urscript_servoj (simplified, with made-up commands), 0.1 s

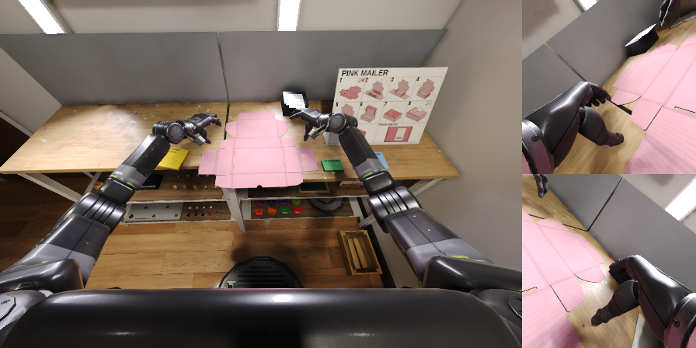R joints 46 21 -28 62 61 -40 -31, 686 -170 59, 34 21 -91, 77 49 40, 96, tips 15 -12 123, 21 106 124, 4 106 125, -13 107 122, -28 104 102. L joints 45 33 -41 72 61 -32 -14, 659 207 56, 36 -19 -91, -81 42 -41, 75, tips 15 -2 124, 21 -91 125, 4 -92 125, -13 -92 121, -27 -92 108. Torso joints 308. Base. Head 0 54. Camera 81 0 587, 56 0 -83, 0 -100 0
right: servoj([0.8020, 0.3683, -0.4970, 1.0774, 1.0607, -0.7009, -0.5341])
right: rq_move(0)
right: set_thumb([0.015, -0.012, 0.123])
right: set_index([0.021, 0.106, 0.124])
right: set_middle([0.004, 0.106, 0.125])
right: set_ring([-0.013, 0.107, 0.122])
right: set_little([-0.028, 0.104, 0.102])
left: servoj([0.7781, 0.5823, -0.7124, 1.2545, 1.0566, -0.5667, -0.2391])
left: rq_move(56)
left: set_thumb([0.015, -0.002, 0.124])
left: set_index([0.021, -0.091, 0.125])
left: set_middle([0.004, -0.092, 0.125])
left: set_ring([-0.013, -0.092, 0.121])
left: set_little([-0.027, -0.092, 0.108])
set_torso([0.308])
set_base([0.000, 0.000, 0.0000])
set_head([-0.0015, 0.9439])

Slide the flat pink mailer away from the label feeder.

right: servoj([0.7980, 0.3668, -0.4972, 1.0743, 1.0618, -0.6953, -0.5389])
left: servoj([0.7726, 0.5821, -0.7129, 1.2529, 1.0573, -0.5606, -0.2425])
left: rq_move(55)
left: set_middle([0.004, -0.091, 0.125])
left: set_little([-0.027, -0.093, 0.108])
set_base([0.000, 0.000, 0.0001])
